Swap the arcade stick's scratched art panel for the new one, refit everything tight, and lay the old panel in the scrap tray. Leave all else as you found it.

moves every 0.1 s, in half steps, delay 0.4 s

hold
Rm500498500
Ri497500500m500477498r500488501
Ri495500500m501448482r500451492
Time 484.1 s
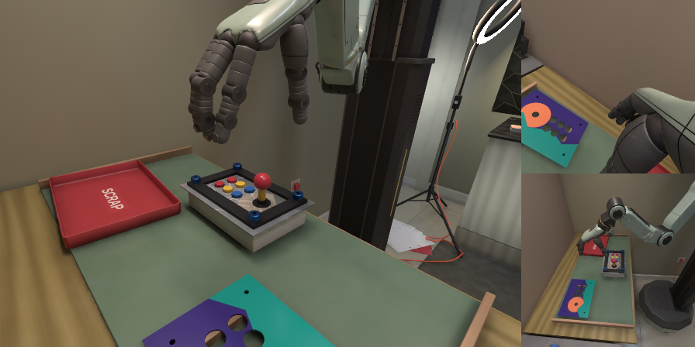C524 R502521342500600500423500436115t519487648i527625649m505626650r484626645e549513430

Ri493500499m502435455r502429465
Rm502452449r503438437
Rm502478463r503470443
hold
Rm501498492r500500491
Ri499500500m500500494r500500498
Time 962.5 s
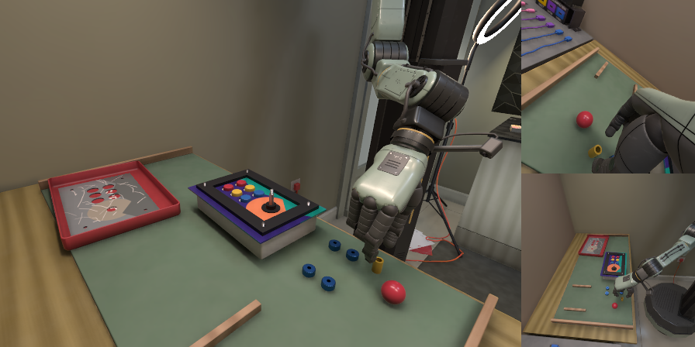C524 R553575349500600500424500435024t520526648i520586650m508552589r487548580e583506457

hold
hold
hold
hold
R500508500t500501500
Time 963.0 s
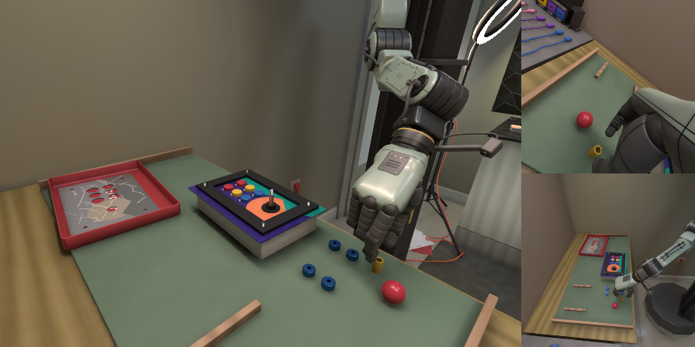C524 R553575349500600500424500435024t520526648i520586650m508552589r487548579e583501456

R502518500t500504500i500497500
R502524498
R500524498t500504500i501497500
R500518498t500503500i501496500
R500510500t499503500
Rt500503500i500497500
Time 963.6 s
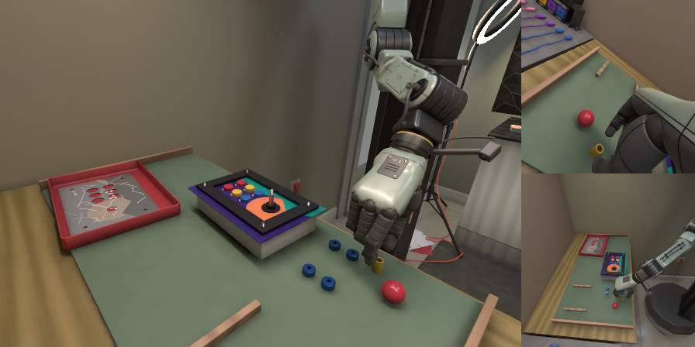C524 R553578349500600500424500435020t520529648i520584650m508552589r487548580e583501455

Rt500503500i500497500
Rt500503500i500497500
R500500500t500503500i500497500
Rt500503500i500497500
Rt500503500i500497500
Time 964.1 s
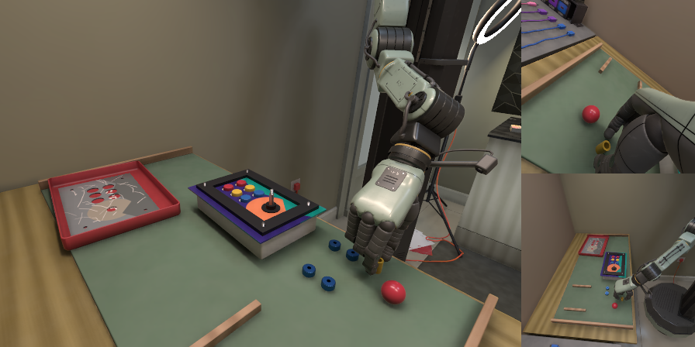C524 R553581349500600500424500435014t520534648i521580650m508552589r487548580e583500454

Rt500503500i500496500
Rt500503500
Rt499503500i500496500
Rt499503500i500496500
Rt500503500
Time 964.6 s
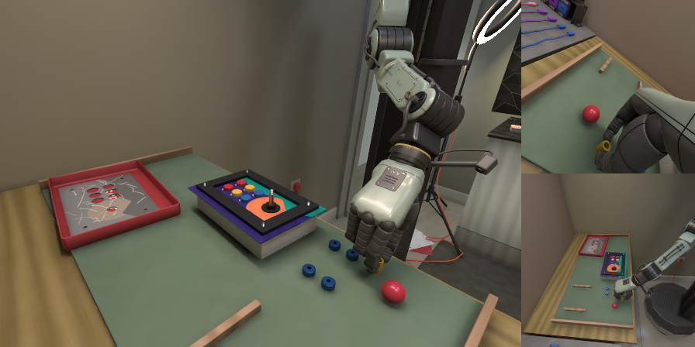C524 R553581349500600500424500435008t520538648i521576650m508552589r487548580e583500454

Rt500501499i500499499
Rt501505498i501495498m500500498r500501498
Rt501509497i501492497m500499496r500500496
Ri501492498
Rm500500496r500500496
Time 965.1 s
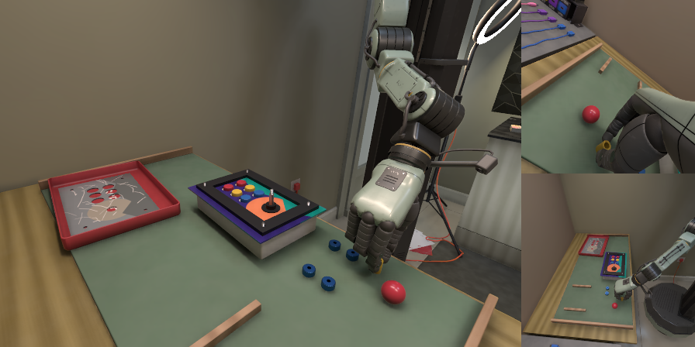C524 R553581349500600500424500435003t519540649i521572650m508552590r487548580e583500454

Ri501492498m500500496r500500497
Rm500500496r500500497
Rt501508498m500500496r500501497
R500496500m500500496r500501497
R500480500
